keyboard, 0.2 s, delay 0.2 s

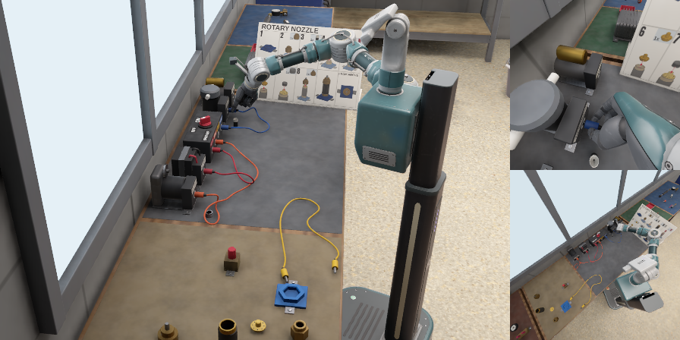R -80 1081 2248, -52 83 -18, 17 31 93, 1, tips 13 37 123, 15 61 126, 7 45 63, -10 43 56, -22 42 51. Base. Camera 1128, 0 52 86, 100 0 0

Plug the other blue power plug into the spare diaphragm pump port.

> a1 x1
